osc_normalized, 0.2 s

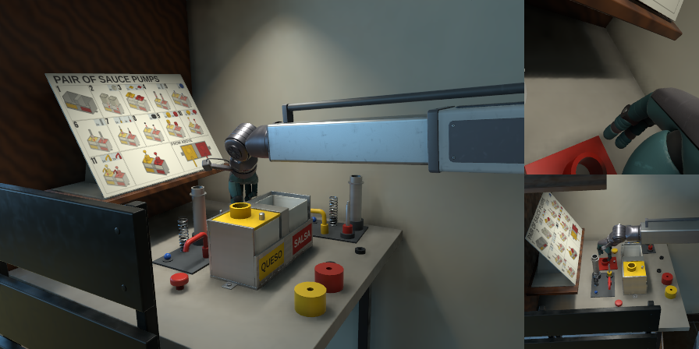R 868 -299 63, 0 0 -100, 50 -87 1, 55, tips 15 12 122, 24 82 123, 6 83 123, -8 31 78, -18 32 70. Base. Camera 385 603 388, 40 -89 -22, -91 -41 -3

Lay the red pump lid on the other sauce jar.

[0.000, -0.005, -0.114, 0.000, 0.000, 0.000, -0.19, 0.000, 0.000, 0.000, 0.000, 0.000, 0.000, 0.000, 0.000, 0.000, 0.000, 0.000, 0.000, 0.000, 0.000, 0.000, 0.000, 0.000, 0.000]
